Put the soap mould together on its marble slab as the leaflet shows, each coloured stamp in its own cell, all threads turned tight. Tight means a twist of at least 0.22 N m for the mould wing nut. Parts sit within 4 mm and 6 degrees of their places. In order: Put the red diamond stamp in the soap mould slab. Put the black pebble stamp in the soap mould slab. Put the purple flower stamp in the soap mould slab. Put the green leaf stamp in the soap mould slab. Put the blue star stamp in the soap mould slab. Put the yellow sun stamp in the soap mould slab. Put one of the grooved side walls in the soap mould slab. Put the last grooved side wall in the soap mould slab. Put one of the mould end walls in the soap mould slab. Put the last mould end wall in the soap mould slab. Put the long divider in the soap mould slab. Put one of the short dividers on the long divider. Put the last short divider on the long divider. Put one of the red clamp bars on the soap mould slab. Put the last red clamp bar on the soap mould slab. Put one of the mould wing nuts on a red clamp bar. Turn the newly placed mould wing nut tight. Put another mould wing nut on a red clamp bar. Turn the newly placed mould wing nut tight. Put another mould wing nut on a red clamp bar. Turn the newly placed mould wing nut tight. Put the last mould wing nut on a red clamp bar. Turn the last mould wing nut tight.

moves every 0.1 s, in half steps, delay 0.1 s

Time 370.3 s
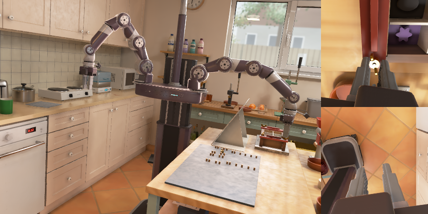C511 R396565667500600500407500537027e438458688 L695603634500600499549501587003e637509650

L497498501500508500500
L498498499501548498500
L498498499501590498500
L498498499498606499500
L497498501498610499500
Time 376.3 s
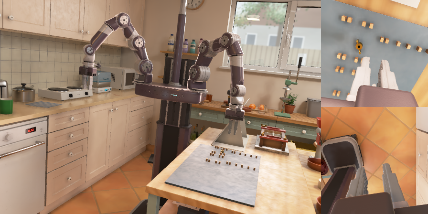C511 R396566667500600500407500537027e438458688 L607600606501600499597499477017e594477628

L457544504499464502500
L481560501499484502500
L496554500499494502500
L500536500
L502516501
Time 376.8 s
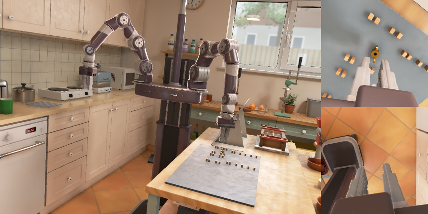C511 R396565667500600500407500537027e438458688 L599613607500600500600500501017e591487620

hold
L499498502
hold
hold
L502508501
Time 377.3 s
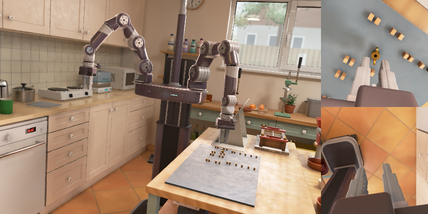C511 R396566667500600500407500537027e438458688 L598614607500600499600500501017e591487620

L503516499
L503526499500498500500
L501534498
L502532496
L503524499
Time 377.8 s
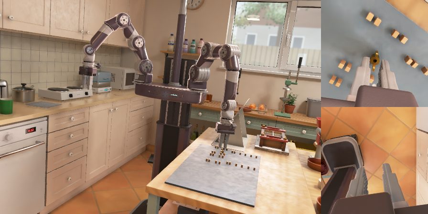C511 R396566667500600500407500537027e438458688 L599621606500600499600500501017e593495617

L501514503
L501508503
hold
hold
L500498500
hold
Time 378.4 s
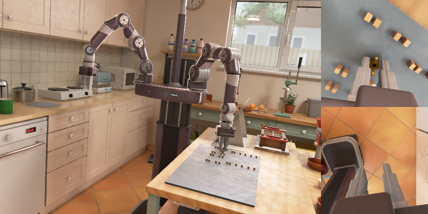C511 R396566667500600500407500537027e438458688 L599624606500600499600500502017e593497616

L500498500500500500483
hold
L501498503
hold
L501496503
L501484503
